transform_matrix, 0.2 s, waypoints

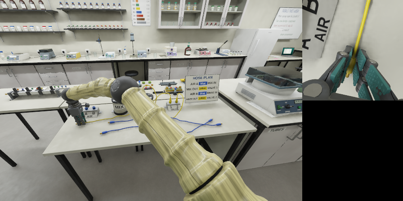R 902 229 19, 0 0 -100, -99 11 0, 14. Base. Head -20 32. Camera 134 -31 600, 79 -30 -53, -35 -94 0
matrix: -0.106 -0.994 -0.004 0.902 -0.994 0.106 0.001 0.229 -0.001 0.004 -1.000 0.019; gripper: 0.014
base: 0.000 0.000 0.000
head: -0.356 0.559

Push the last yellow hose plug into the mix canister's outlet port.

matrix: -0.106 -0.994 -0.004 0.903 -0.994 0.106 0.002 0.229 -0.001 0.004 -1.000 0.030; gripper: 0.000
head: -0.355 0.560
